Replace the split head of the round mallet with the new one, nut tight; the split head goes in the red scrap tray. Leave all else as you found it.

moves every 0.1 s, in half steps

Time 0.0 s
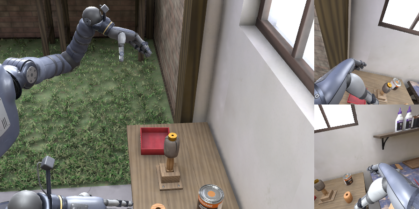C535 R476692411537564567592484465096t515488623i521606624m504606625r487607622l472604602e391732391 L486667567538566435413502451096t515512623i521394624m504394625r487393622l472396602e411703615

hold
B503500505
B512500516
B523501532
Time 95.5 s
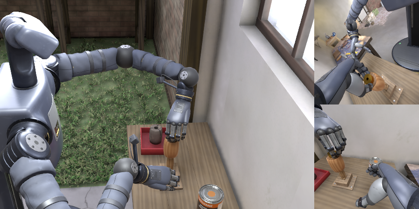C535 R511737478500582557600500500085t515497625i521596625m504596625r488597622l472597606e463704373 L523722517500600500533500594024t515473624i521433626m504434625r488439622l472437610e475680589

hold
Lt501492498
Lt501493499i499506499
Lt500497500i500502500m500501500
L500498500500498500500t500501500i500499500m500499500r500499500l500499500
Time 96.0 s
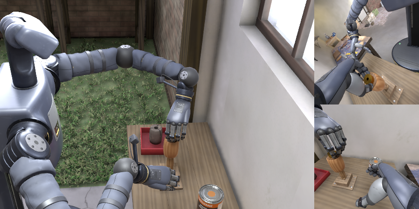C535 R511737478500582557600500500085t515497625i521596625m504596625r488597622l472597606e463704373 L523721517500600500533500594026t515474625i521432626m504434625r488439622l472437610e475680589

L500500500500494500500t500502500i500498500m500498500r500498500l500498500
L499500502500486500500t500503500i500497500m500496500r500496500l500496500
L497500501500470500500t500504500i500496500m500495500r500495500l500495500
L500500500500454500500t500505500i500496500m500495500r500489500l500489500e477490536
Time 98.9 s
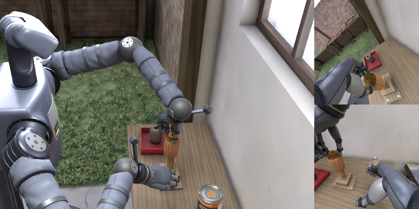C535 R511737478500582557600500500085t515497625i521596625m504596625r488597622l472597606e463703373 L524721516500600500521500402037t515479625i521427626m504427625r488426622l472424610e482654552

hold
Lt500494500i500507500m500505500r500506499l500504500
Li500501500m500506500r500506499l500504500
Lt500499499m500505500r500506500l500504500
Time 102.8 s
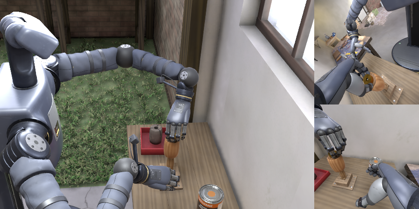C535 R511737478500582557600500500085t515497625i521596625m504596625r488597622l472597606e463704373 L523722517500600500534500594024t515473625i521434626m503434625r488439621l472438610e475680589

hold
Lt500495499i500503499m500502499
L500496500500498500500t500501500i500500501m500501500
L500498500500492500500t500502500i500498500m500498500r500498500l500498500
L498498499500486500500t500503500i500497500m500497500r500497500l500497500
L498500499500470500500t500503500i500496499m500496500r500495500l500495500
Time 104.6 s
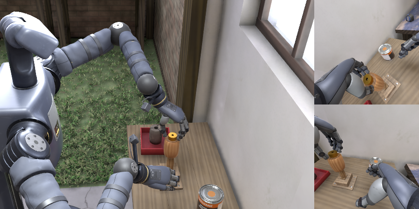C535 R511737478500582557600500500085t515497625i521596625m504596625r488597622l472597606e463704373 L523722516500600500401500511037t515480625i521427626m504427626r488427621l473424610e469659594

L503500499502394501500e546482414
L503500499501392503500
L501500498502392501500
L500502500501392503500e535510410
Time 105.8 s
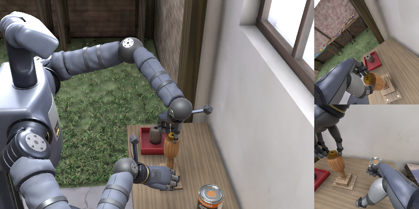C535 R511737478500582557600500500085t515497625i521596625m504596625r488597622l472597606e463703373 L524721516500600500521500402037t515480625i521427626m504427626r488427621l473424610e483654552

L500500500500500500500
hold
Lt500494500i500506500m500505500r500504500l500502499
L500502500t500493500r500505500l500503499
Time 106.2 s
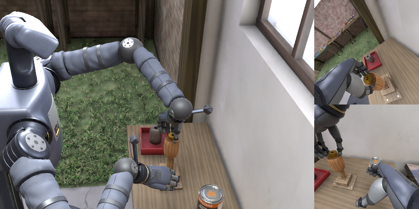C535 R511737478500582557600500500085t515497625i521596625m504596625r488597622l472597606e463703373 L524721516500600500521500402036t515479625i521428626m504428626r488427621l473424610e483655552

Lt500493500i500506500m500506500l500503500
Lt500494500i500502500m500506500r500505500l500505500
Lt500499500m500506500r500505500l500505500
Lt500495499i500504499m500501499r500507500l500509500
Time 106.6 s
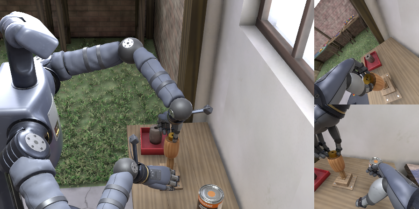C535 R511737478500582557600500500085t515497625i521596625m504596625r488597622l472597606e463703373 L524721516500600500521500402026t515474625i521432626m504434626r488434621l473430609e483655552

Lt500490497i499507498m500501498
Lt501488497
L499500502500504500500t501490497m500502499
L500500500500522500500m500503499e495484506
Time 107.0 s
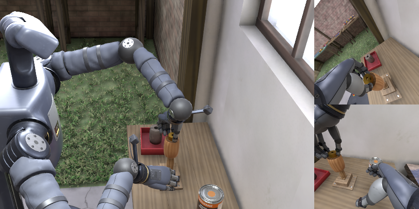C535 R511737478500582557600500500085t515497625i521596625m504596625r488597622l472597606e463703373 L524722517500600500520500402025t515472624i521432626m504433625r488439621l473437609e483655552

L500500500500546500500i500508498
L498500499500576500500
L498500499498598499500
L498498499498606499500t500489497m500503499e477468567
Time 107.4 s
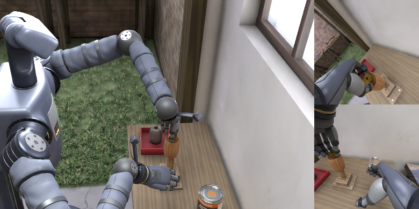C535 R511737478500582558600500500085t515497625i521596625m504596625r488597622l472597606e463703373 L524722516500600500468500405025t515473624i521432625m504433625r488439621l473437609e480649560

L498498499500608500500t500487497i500509498
L498500499500608500500e469482583
L498498499498608499500
L497498501498608499500t501488497i499509498e461504595
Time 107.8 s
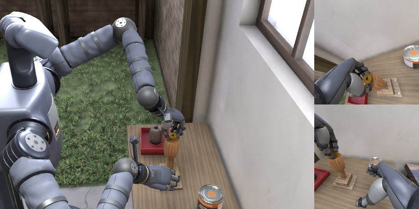C535 R511737478500582558600500500085t515497625i521596625m504596625r488597622l472597606e463703373 L524722516500600500409500459024t515472624i522432626m504433625r488439621l473437609e474645577

L499500502498606499500
L499498502500598500500
L499498502500592500500e467508555
L500500500497584501500
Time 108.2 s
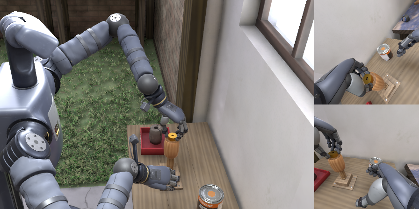C535 R511737478500582557600500500085t515497625i521596625m504596625r488597622l472597606e463703373 L523722516500600501406500533024t515472624i521432626m504433625r488439621l473437609e466648593

L500498500497572501500
L502498501498566499500
L502498501499566497500e499552524
L502498501501570498500e506582523
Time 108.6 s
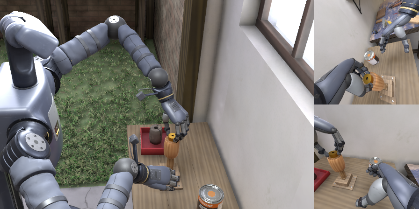C535 R511737478500582557600500500085t515497625i521596625m504596625r488597622l472597606e463703373 L523722516500600500435500576024t515472624i521432626m504433625r488439621l473437609e464656600

L499498502500572500500e514600512
L499498502500578500500e521606495
L500498504500592500500e532588467
L501498503498598499500
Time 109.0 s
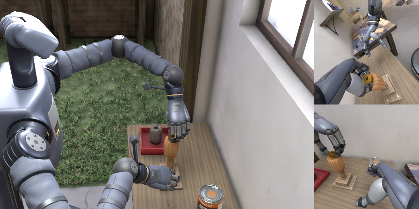C535 R511737478500582557600500500085t515497625i521596625m504596625r488597622l472597606e463704373 L523722517499600501489499599024t515472624i521432626m504433625r488439621l473437609e469677598

L501498498498582499500
L499498497501558498500
L498498499501530498500
hold
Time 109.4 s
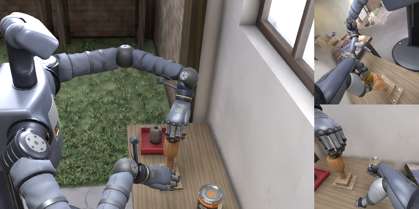C535 R511737478500582557600500500085t515497625i521596625m504596625r488597622l472597606e463704373 L523722517500600500534500594024t515472624i521432626m504433625r488439621l473437609e475680589

hold
hold
L500498500500498500500t501492498i500506498m500502499
L500498500500496500500t500498500i500501500m500501500
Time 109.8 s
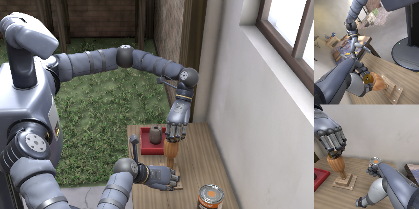C535 R511737478500582557600500500085t515497625i521596625m504596625r488597622l472597606e463704373 L523722517500600500533500594024t515472624i521432626m504433625r488439621l473437609e475680589

L500498500500492500500t500501500i500499500m500499500r500499500l500499500
L498498499500486500500t500502500i500498500m500497500r500497500l500497500
L498500499500470500500t500503500i500496500m500496500r500496500l500496500
L500500500500452500500t500505500i500495500m500495500r500492500l500493500e476486537
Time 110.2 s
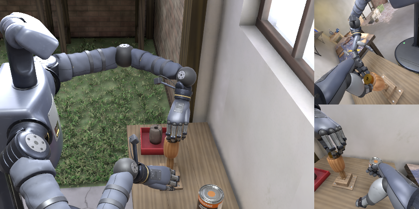C535 R511737478500582558600500500085t515497625i521596625m504596625r488597622l472597606e463704373 L523722517500600500521500598030t514475624i521430626m503431625r488436621l473434609e473680592

L500500500502428501500t501505500r500490500l500490500
L498498499502410501500i500499500e464464549
L498500499500410500500t501501500e466452541
L499498497498418499500
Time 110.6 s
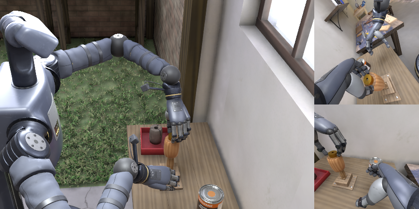C535 R511737478500582557600500500085t515497625i521596625m504596625r488597622l472597606e463703373 L523722517500600501462499592038t515480624i521427626m503427625r488427621l473425609e466672601

L499500497498422499500
L499500497500424500500e496450495
L500500500499424502500
L501498498499422502500
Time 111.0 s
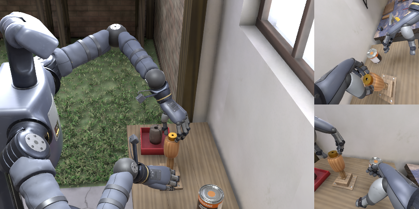C535 R511737478500582557600500500085t515497625i521596625m504596625r488597622l472597606e463704373 L523722516500600500418500557037t515480624i521427626m503427625r488427621l473424609e465663601

L503500499502414501500e527478460
L503500499502404501500
L504500497500398500500e543480430
L502500496500394500500
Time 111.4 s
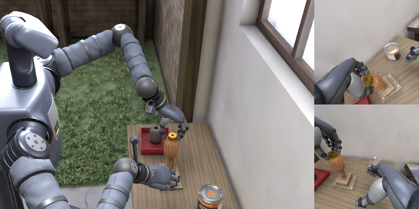C535 R511737478500582557600500500085t515497625i521596625m504596625r488597622l472597606e463703373 L523722516500600499400500491037t515480624i521427626m503427625r488427621l473424609e472659590

L503500499502392501500e544490408
L500500500501392503500
L500500500501392503500e535510410
L500502500503392504500e525498412
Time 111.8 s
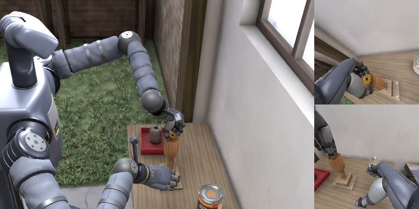C535 R511737478500582557600500500085t515497625i521596625m504596625r488597622l472597606e463703373 L524722516501600499437500422037t515479624i521427626m503427625r488426621l473424609e480659571

L500502500503392504500e514474406
L498500499502396501500e503458410
L498498499500414500500e500472433
L500498500500440500500
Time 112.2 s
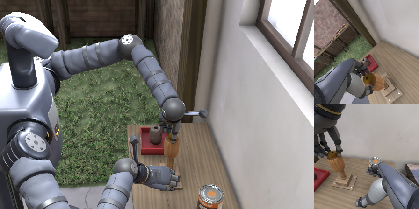C535 R511737478500582558600500500085t515497625i521596625m504596625r488597622l472597606e463703373 L524722516501600500507500400037t515479624i521427626m503427625r488426621l473424609e482652554

L499500502499468502500
hold
L500500500
hold
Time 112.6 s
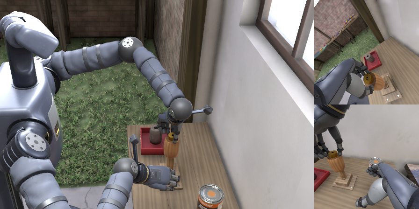C535 R511737478500582557600500500085t515497625i521596625m504596625r488597622l472597606e463703373 L524722516500600500521500402037t515479624i521427626m503427625r488426621l473424609e482654552

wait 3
L499500502
hold
hold
L500500500
hold
Lt500494500i500507500m501505500r500505500l500505500
hold
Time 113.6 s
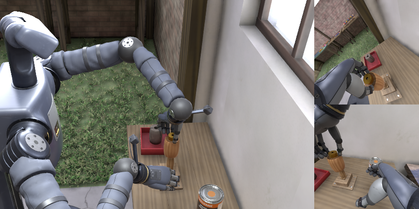C535 R511737478500582557600500500085t515497625i521596625m504596625r488597622l472597606e463703373 L524722517500600500521500402036t515479624i521428626m504428625r488427621l473425609e482654552

Li500507499m500505500
Lt500495500i500501499m500505500r500505500l500505500
Lt500501500m500505500r500505500l500505500
Lm500505500l500505500
